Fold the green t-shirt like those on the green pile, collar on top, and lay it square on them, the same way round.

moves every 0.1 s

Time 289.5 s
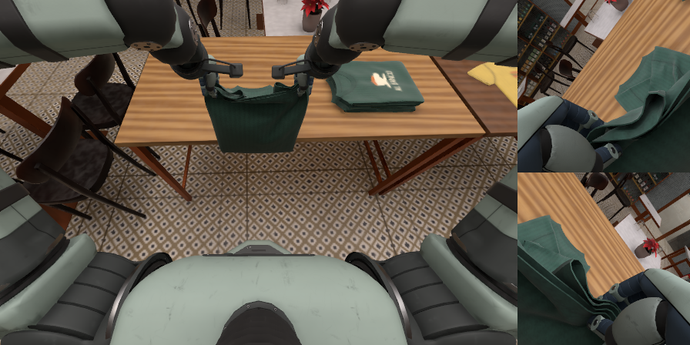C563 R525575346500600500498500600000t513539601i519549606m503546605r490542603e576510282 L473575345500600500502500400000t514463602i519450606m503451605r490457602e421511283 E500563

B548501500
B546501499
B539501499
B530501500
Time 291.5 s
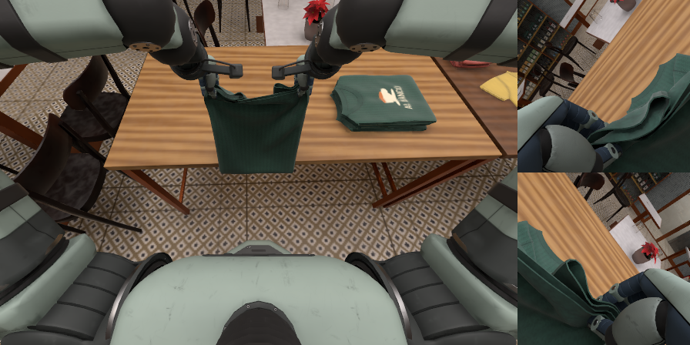C563 R525575346500600500498500600000t513539601i519549606m503546604r490542603e576510281 L473575345500600500502500400000t514463602i519450606m503451605r490457602e421510281 E500563

R500504510 L500504510
R500507514 L500507514
R500507516 L500508516
R500508516 L500508516
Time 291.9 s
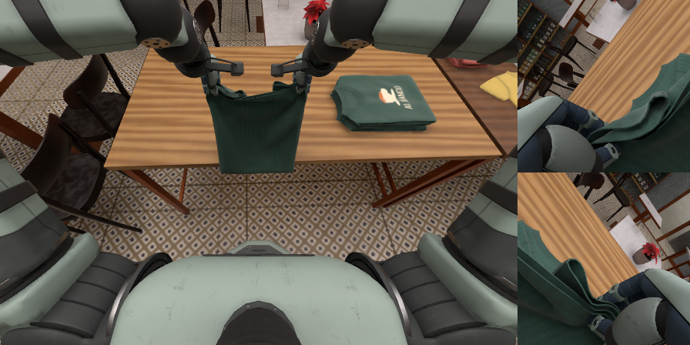C563 R525577351500600500498500600000t513539601i519549606m503546604r490542603e574511284 L473577350500600500502500400000t514463602i519450606m503451605r490457602e423512285 E500563

R500509516 L500509516
R500511517 L500510517
R500511518 L500511518
R500513518 L500513519
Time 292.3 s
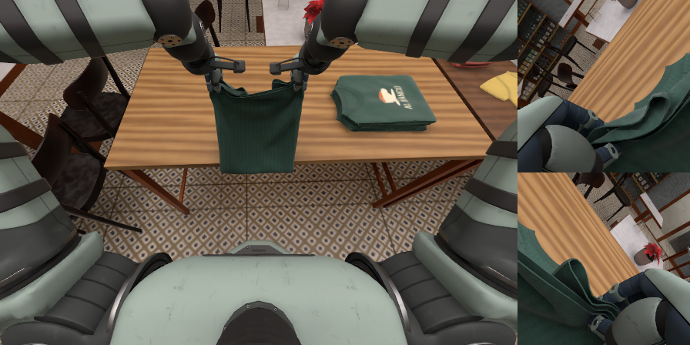C563 R525582359500600500498500600000t513539601i519549606m503546604r490542603e572515289 L473582358500600500502500400000t514463602i519450606m503451605r490457602e426515289 E500563

R500514519 L499514519
R500515519 L500515519
R500516518500500500500 L500516519
R499517518499500500500 L500518519500500499500
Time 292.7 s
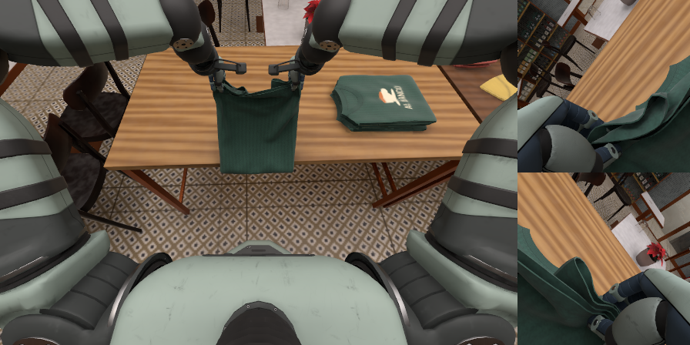C563 R525589368500600500498500600000t513539601i519549606m503546604r490542603e569519294 L473589367500600500502500400000t514463602i519450606m503451605r490457602e429520295 E500563

R499519519 L499519518499500499500
R499521519499500500500 L499520518498499500500
R500522518499500500500 L500521518
R500522517499500500500 L500523518499500500500
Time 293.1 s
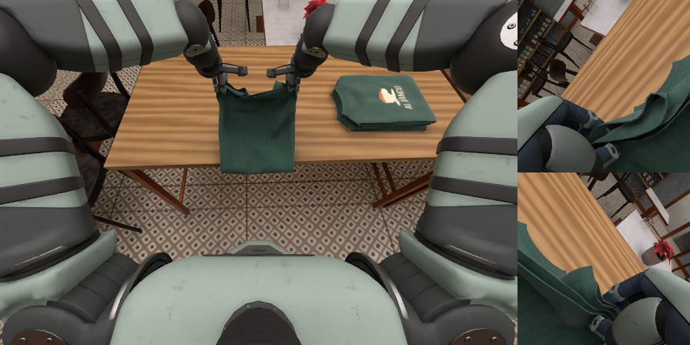C563 R525597376500600497498503600000t513539601i519549606m503546604r490542603e564526300 L473597375500600497503497400000t514463602i519450606m503451605r490457602e433526300 E500563

R499522516499500500500 L499523517499500500500
R499523515499500500500 L499523515499500500500
R499523514498500500500 L499523515499500500500
R499523513 L500522514498500500500
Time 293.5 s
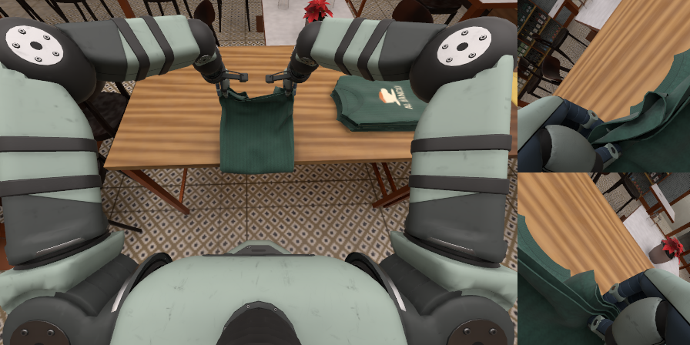C563 R525607383501600495498505600000t513539601i519549606m503546604r490542603e560533306 L473607382500600495502495400000t514463602i519450606m503451605r490457602e437533306 E500563

R499522513499500500500 L500522513
R500522512498500500500 L500522512499500500500
R500522511 L499522511498500500500
R499522509499500500500 L499522510
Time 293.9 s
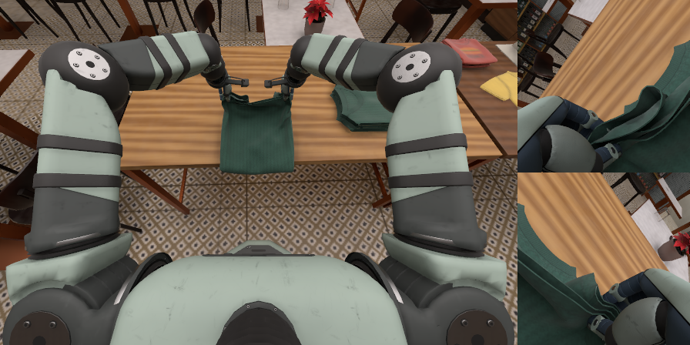C563 R525617389501600492498508600000t513539601i519549606m503546604r490542603e555542310 L473617388500600492502492400000t514463602i519450606m503451605r490457602e442541310 E500563

R499520508498500500500 L500521508499500499500
R500519507 L500519507499500500500
R499518506499500500500 L499518506498500500500
R500517505498500500500 L500517505498500500500
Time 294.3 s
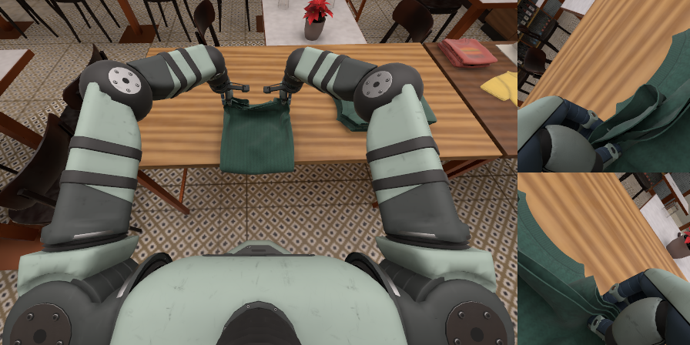C563 R525626393501599490498510599000t513539601i519549606m503546604r490542603e550550312 L473626391500599489502489401000t514463602i519450606m503451605r490457602e446549312 E500563

R500516504 L500516504498500500500
R500515503498500500500 L499515503498500500500
R500513502498500500500 L499513502
R500507500 L500508500499500500500
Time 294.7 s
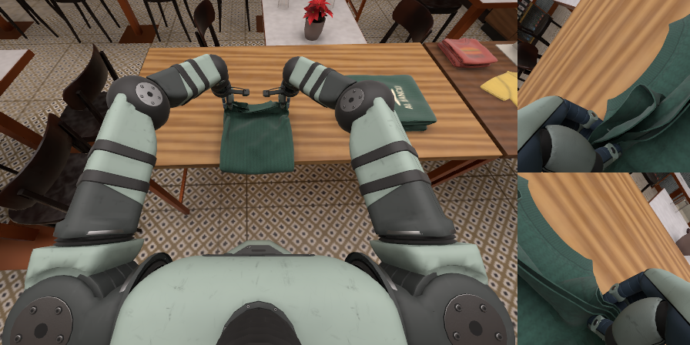C563 R525633395501599486498514599000t513539601i519549606m503546604r490542603e546558313 L473633393500599487502487401000t514463602i519450606m503451605r490457602e449556313 E500563

L500502499
hold
R501499498
hold
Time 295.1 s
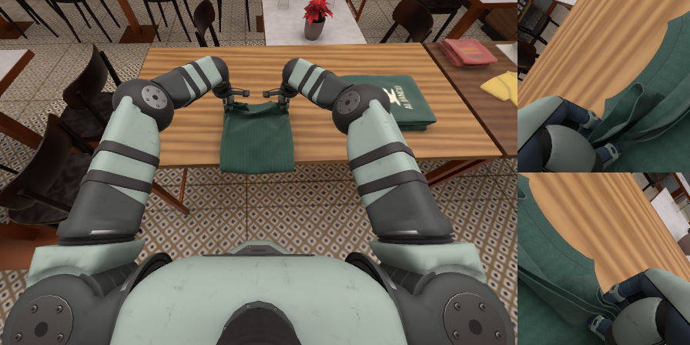C563 R525633395501599486498514599000t513539601i519549606m503546604r490542603e545559313 L473633394500599486502486401000t514463602i519450606m503451605r490457602e450557314 E500563

hold
hold
hold
R501499496 L500499497
hold
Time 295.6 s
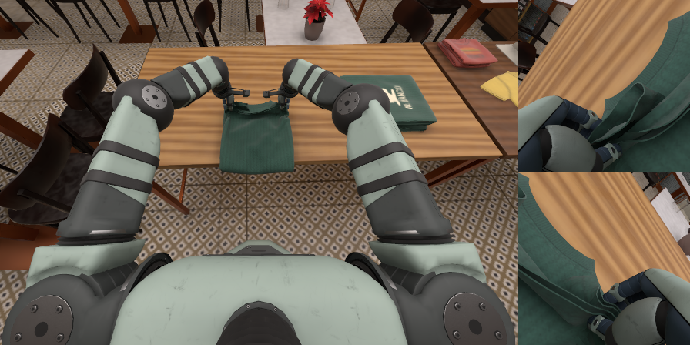C563 R525633395501599486498514599000t513539601i519549606m503546604r490542603e545559313 L473633394500599486502486401000t514463602i519450606m503451605r490457602e450557314 E500563

hold
hold
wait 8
R501501497501500500500 L500502498501500500500
R501503498502500500500 L500505498502500500500
